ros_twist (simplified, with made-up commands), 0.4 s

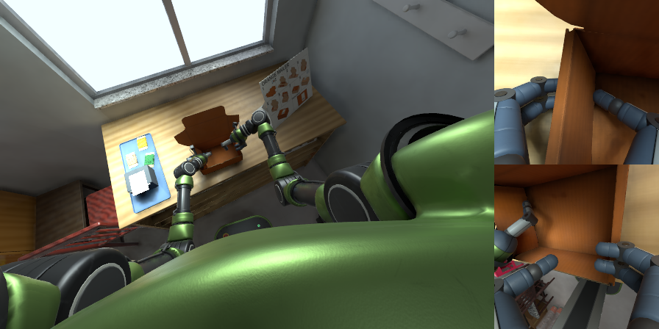R 536 -64 868, 1 43 -90, 13 -89 -43, 43, tips 0 -31 129, 12 30 130, -12 29 130. L 588 124 796, 66 11 -75, 15 -99 -2, 30, tips 0 28 129, 12 -20 132, -12 -20 131. Base. Camera 85 -19 1647, 40 -12 -91, -29 -96 0

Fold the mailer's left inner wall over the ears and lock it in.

right_twist: {linear: {x: 0.001, y: -0.001, z: -0.001}, angular: {x: 0.00, y: 0.00, z: 0.00}}
right_gripper: {position: 0.053}
right_thumb: {thumb_x: 0.000, thumb_y: 0.000, thumb_z: 0.000}
right_index: {index_x: 0.000, index_y: 0.000, index_z: 0.000}
right_middle: {middle_x: 0.000, middle_y: 0.003, middle_z: 0.001}
left_twist: {linear: {x: 0.001, y: 0.000, z: 0.014}, angular: {x: -0.22, y: -0.02, z: -0.20}}
left_gripper: {position: 0.008}
left_thumb: {thumb_x: 0.000, thumb_y: -0.042, thumb_z: -0.023}
left_index: {index_x: 0.000, index_y: 0.029, index_z: -0.017}
left_middle: {middle_x: 0.000, middle_y: 0.023, middle_z: -0.016}
cmd_vel: {linear: {x: 0.000, y: 0.000}, angular: {z: 0.000}}
